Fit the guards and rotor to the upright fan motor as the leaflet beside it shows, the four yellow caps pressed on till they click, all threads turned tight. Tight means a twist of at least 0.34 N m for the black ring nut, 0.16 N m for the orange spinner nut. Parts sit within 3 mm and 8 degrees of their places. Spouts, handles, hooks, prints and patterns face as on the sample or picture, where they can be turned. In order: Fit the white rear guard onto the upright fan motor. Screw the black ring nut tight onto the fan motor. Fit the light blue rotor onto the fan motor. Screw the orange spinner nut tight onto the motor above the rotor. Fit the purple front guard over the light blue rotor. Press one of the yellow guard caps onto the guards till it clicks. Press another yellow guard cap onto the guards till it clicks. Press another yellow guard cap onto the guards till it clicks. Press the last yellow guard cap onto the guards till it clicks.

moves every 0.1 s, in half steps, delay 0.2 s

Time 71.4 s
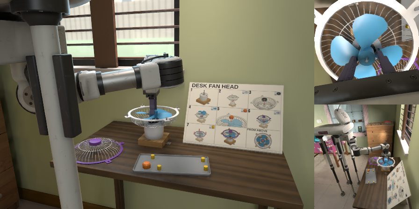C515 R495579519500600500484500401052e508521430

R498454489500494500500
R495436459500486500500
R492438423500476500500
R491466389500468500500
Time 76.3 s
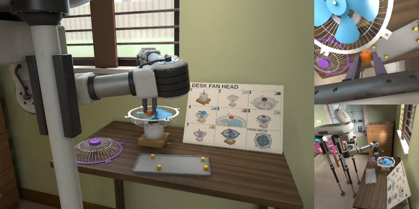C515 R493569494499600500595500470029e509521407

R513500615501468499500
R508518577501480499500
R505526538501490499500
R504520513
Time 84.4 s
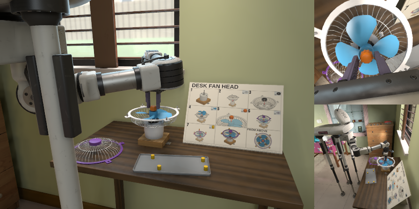C515 R495574519500600501597500475040e508523430

hold
hold
R500500500500500500460
hold
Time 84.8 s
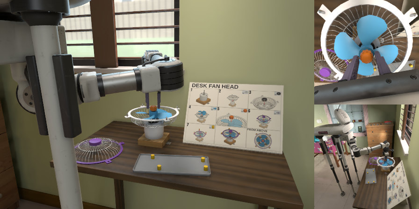C515 R495574519500600501600500493040e508523430

hold
hold
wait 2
R500500500500504500500
R500500500500538500500
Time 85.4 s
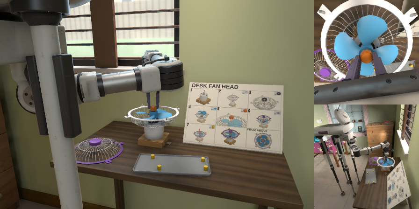C515 R495574519500600501600500493029e508523430

R500500500500582500500
R500500500500608500500
R500500500500616500500
R500500500500616500500
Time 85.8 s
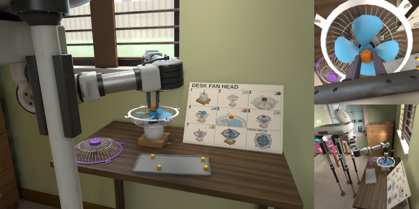C515 R495574519500600501590500457029e508522430

R500500500500616500500
R500500500500616500500
R500500500500618500500
R500500500500618500500
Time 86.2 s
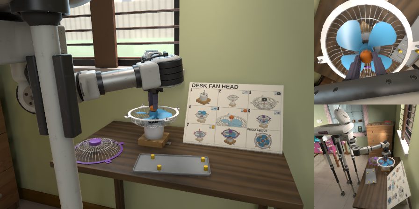C515 R495574519500600500531500405029e508519430

R500500500500616500500
R500500500500616500500
R500500500500618500500e499492499
R500500500500618500500
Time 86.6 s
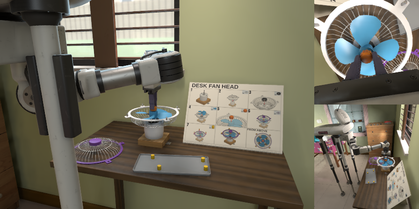C515 R495574519500600500452500413029e507516430

R500500500500616500500
R500500500500616500500
R500500500500616500500
R500500500500618500500
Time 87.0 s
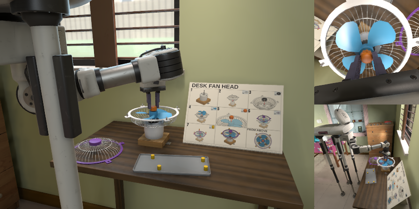C515 R495574519500600500403500476029e507514430

R500500500500618500500
R500500500500618500500
R500500500499616499500
R500500500499616499500
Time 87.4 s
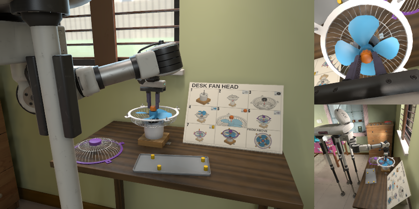C515 R495574519499600500417499555029e506510430

R500500500500616500500e496482501
R501500499499616499500
R501500499499618499500
R501500499500618500500
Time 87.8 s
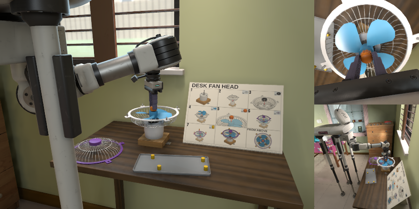C515 R495574519499600501484499599029e505506430

R501500499500616500500
R501500499497616500500
R501500499497614500500
R501500499500580500500
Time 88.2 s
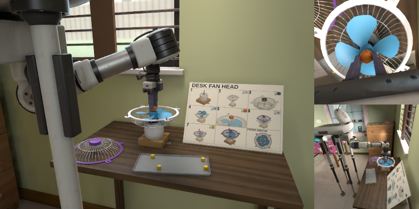C515 R495574519500600501561500579029e503500430

R501500499500536500500
hold
hold
R501500499500500500511
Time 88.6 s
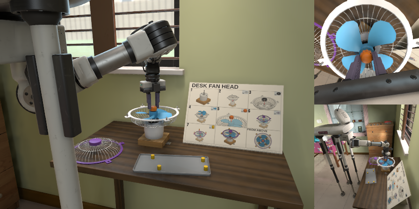C515 R495574519500600501590500544029e502497431

hold
hold
hold
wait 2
R499500501500496500500
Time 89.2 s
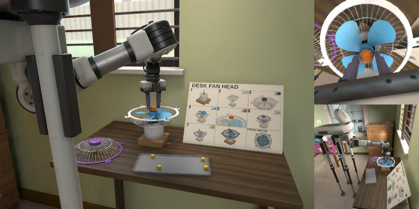C515 R495574519500600501590500543040e502497430

R499500501500460500500
R500500500500414500500
R500500500500384500500e514538498
R500500500500374500500
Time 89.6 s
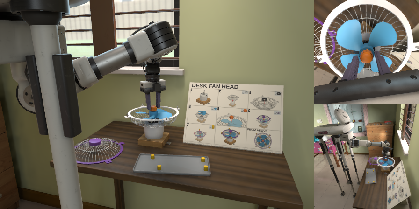C515 R495574519500600501574500567040e502499430

R500502500500374500500
R500500500500374500500
R500500500500374500500
R500500500501374499500
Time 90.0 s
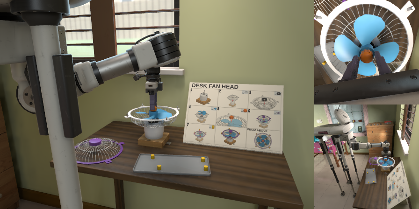C515 R495574519499600500496500600040e505506430

R500500500501374499500
R500500500500374500500
R500500500500374500500
R499500501500374500500
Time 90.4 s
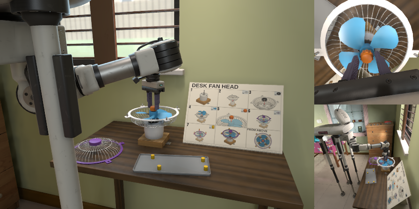C515 R495574519500600500420500560040e506510430

R500500500500374500500
R500500500500374500500
R501500501500376500500
R500502500500376500500
